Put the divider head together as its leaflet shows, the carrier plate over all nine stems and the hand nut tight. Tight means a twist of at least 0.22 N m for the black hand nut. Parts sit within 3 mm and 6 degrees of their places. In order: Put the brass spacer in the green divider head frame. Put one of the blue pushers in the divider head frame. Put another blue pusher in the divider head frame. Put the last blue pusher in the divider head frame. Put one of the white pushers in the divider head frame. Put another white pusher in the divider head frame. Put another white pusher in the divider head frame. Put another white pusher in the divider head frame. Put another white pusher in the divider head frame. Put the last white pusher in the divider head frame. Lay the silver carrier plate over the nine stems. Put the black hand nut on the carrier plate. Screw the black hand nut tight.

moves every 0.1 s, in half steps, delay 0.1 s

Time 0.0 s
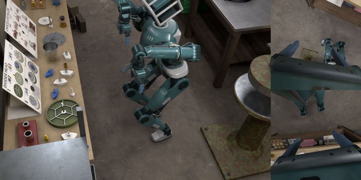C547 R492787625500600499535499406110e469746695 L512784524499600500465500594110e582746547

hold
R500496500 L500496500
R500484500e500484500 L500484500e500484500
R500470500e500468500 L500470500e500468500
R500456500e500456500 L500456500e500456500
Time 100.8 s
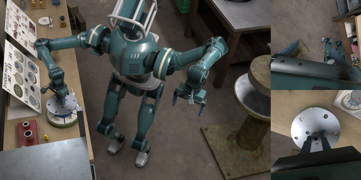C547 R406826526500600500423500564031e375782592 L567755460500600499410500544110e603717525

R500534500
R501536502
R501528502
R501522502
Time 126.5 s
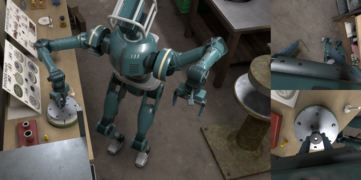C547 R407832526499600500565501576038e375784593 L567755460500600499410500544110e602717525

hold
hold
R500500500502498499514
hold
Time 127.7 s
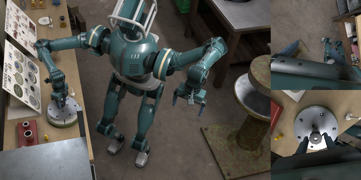C547 R407832526500600500522500598052e375784593 L567755460500600499410500544110e602717525

R500500500500382500500
R500500500500382500500
R500500500500382500500
R500500500500382500500
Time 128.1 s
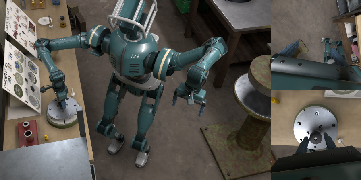C547 R407831526500600500434500575052e375783593 L567755460500600499410500544110e602717525

R500500500500382500500
R500500500500382500500e498490501
R500500500500382500500
R500500500500382500500
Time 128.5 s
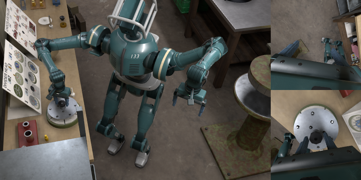C547 R407832526500600500400500500052e375782593 L567755460500600499410500544110e602717525

R500500500500384500500
R500500500500384500500
R500500500500382500500
R500500500500382500500
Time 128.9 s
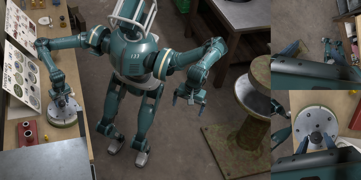C547 R407832526499600500434500425052e375782593 L567755460500600499410500544110e602717525

R500500500500382500500
R500500500502382499500
R500500500502382499500e499490498
R499500498500382500500
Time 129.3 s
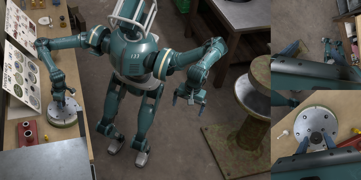C547 R407832526500600500502500400052e375782593 L567755460500600499410500544110e602717525

R500498500500382500500
R500500500500384500500
R500500500500382500500
R500500500500384500500
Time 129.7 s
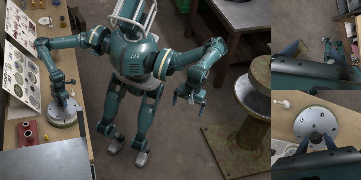C547 R407831526500600500582500443052e375780593 L567755460500600499410500544110e602717525

R500500500500390500500
R500500500500428500500
hold
hold
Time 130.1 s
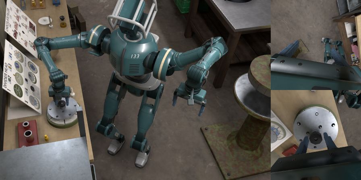C547 R407831526500600500600500503052e374780593 L567755460500600499410500544110e602717525

hold
R500500500500500500460
R500500500500500500460
R500500500500500500460
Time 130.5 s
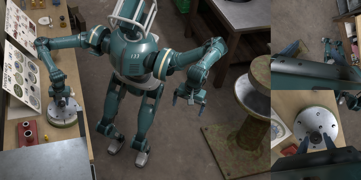C547 R407831526500600500600500503041e374780593 L567755460500600499410500544110e602717525

R500500500500500500460
hold
hold
R500500500500526500500
R500500500500570500500
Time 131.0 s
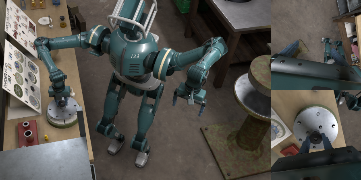C547 R407831526500600500600500501038e375781593 L567755460500600499410500544110e602717525

R500500500500604500500e501496497
R500500500500616500500
R500500500500616500500
R500500500500618500500
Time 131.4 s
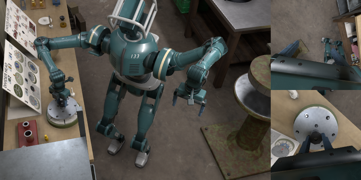C547 R407831526500600500582500443038e374780593 L567755460500600499410500544110e602717525

R500500500500618500500
R498500501500618500500
R498500501500618500500e500498500
R498500501500618500500
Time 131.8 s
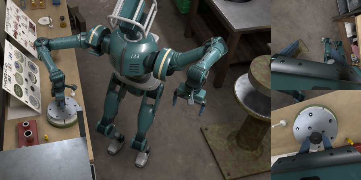C547 R407832526500600500502500400038e375781593 L567755460500600499410500544110e602717525

R498500501500620500500
R498500501500620500500
R498500501500620500500
R499500503500618500500
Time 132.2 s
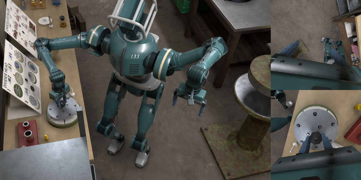C547 R407832526500600500426500432038e375782593 L567755460500600499410500544110e602717525

R499500503500618500500e499498503
R499500503500616500500
R499500503500620500500
R499500503500620500500
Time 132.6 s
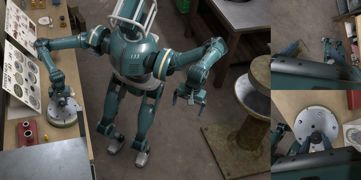C547 R407832525500600500401500511038e375782593 L567755460500600499410500544110e602717525

R501500502500618500500
R501500502501618502500
R501500502501616502500e498498501
R501500502501616502500
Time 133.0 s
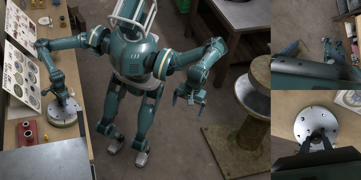C547 R407832526500600500442500582038e375783593 L567755460500600499410500544110e602717525

R501500502501618502500
R501500502501618502500
R501500502501620502500
R501500502500616500500
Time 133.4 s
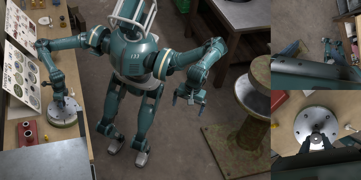C547 R407832526500600500513500599038e375784593 L567755460500600499410500544110e602717525

R501500502500592500500e500498500
R501500502501548502500
hold
R500500500500502500500
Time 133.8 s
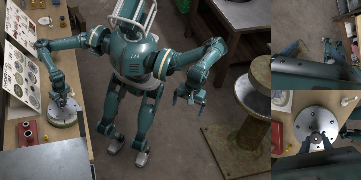C547 R407832526500600500569500573038e375784593 L567755460500600499410500544110e602717525

hold
hold
R501500502500500500514
hold
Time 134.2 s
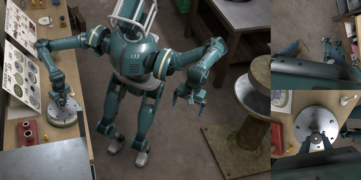C547 R407832526500600500569500572042e375784593 L567755460500600499410500544110e602717525

R500500500
hold
R499500498500474500500
R500500500500428500500
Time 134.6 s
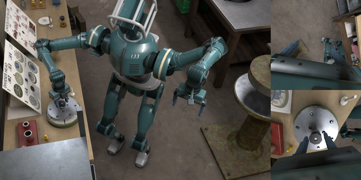C547 R407832526500600500565500576052e375784593 L567755460500600499410500544110e602717525

R500500500500394500500
R500500500500380500500
R500500500501380502500
R500500500500382500500
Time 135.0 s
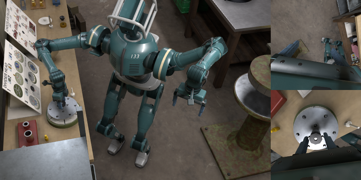C547 R407832526500600500501500600052e375784593 L567755460500600499410500544110e602717525

R500500500500380500500e498490501
R500500500500380500500
R500500500500380500500
R500500500500380500500
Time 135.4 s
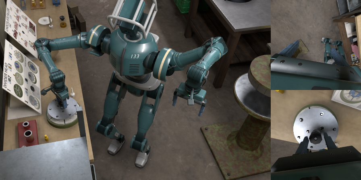C547 R407832526500600500425500566052e375782593 L567755460500600499410500544110e602717525

R500500500500380500500
R500500500500382500500
R500500500500382500500
R500500500500382500500
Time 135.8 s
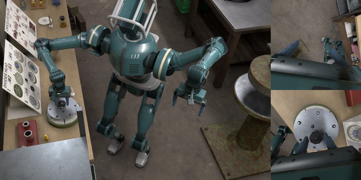C547 R407832526499600500403500477052e375782593 L567755460500600499410500544110e602717525

R500500500500380500500e498490501
R500500500500382500500
R500500500500380500500
R500500500502380499500
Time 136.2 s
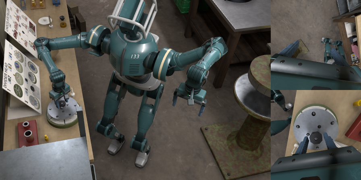C547 R407832526499600500454500411052e375781593 L567755460500600499410500544110e602718525

R500500500502380499500
R500500500500380500500
R500500500500380500500
R500500500500380500500
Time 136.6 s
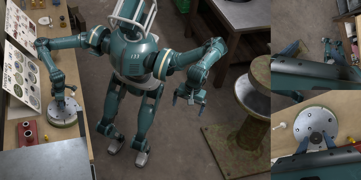C547 R407832526500600500528500404052e375781593 L567755460500600499410500544110e602718525

R500500500500406500500
R500500500500452500500
hold
hold
